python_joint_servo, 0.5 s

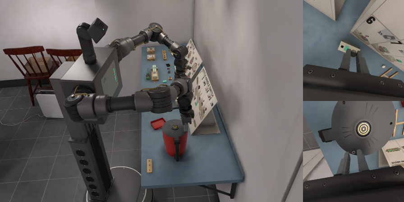R joints 98 0 -110 81 -72 11 157, 537 -19 209, 0 0 -100, -26 97 0, 20. L joints 95 63 -122 95 -62 0 -23, 460 503 122, 0 0 -100, 58 -82 0, 16. Torso joints 830. Base. Camera 623 -1080 1219, -19 77 -61, 98 19 -7
right.servo_j([1.716, -0.007, -1.915, 1.418, -1.252, 0.193, 2.741])
right.gripper.move(0.020)
left.servo_j([1.660, 1.094, -2.131, 1.660, -1.087, -0.003, -0.403])
left.gripper.move(0.016)
torso.move(0.830)
base.move(0.000, 0.000, 0.000)

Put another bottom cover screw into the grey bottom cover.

right.servo_j([1.858, 0.102, -1.951, 1.766, -1.179, 0.212, 2.306])
left.servo_j([1.657, 1.094, -2.132, 1.658, -1.084, -0.003, -0.405])
left.gripper.move(0.009)
torso.move(0.831)
